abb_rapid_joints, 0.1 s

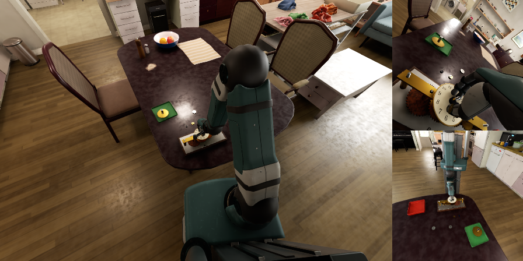R joints -11 36 135 -28 0, 481 97 107, -1 0 -100, 98 19 -1, 21, tips 15 29 124, 24 65 125, 7 64 125. Torso joints 675. Base. Camera 9 168 863, 54 -4 -84, -8 -100 0
MoveAbsJ [-11.0,36.0,135.3,-27.7,-0.1], vmax, fine, tool0;
g_MoveTo 20.8;
Set_thumb [15.0,28.8,124.3];
Set_index [23.9,64.8,125.3];
Set_middle [6.6,64.4,125.3];
Set_torso [675.3];
Set_base [0.0,0.0,0.0];

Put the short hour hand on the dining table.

MoveAbsJ [-11.0,36.1,135.3,-27.7,-0.1], vmax, fine, tool0;
g_MoveTo 10.8;
Set_thumb [15.0,33.8,124.3];
Set_index [23.9,59.7,125.3];
Set_middle [6.6,59.1,125.4];
